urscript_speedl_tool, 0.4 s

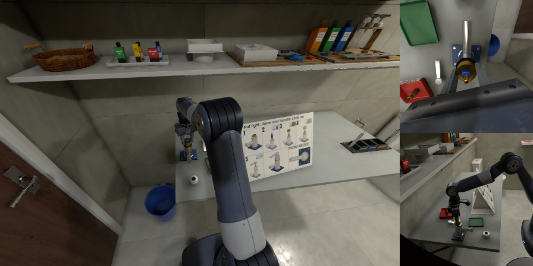R -68 546 570, 0 100 -1, -89 -1 -45, 41. Base. Head -12 40. Camera 667, 0 65 76, 100 0 0

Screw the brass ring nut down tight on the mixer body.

speedl(in_tool([0.001, -0.001, 0.000, 0.00, 0.01, 2.23]), a=5)
rq_move(183)
set_base([0.000, 0.000, 0.000])
set_head([0.00, 0.00])
